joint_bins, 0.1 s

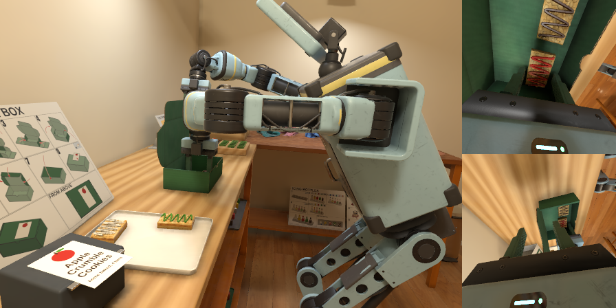R joints 141 32 -98 72 -61 84 -48, 610 -163 230, 4 33 -94, -100 3 -3, 54. L joints 121 22 -95 93 91 -85 -19, 518 68 40, -1 0 -100, -100 1 1, 54. Torso joints 363. Base. Camera 287 994 326, 13 -97 -22, -99 -15 5

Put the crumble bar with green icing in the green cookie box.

127 128 128 128 128 128 128 126 134 130 132 129 134 122 127 126 129 128 128 128
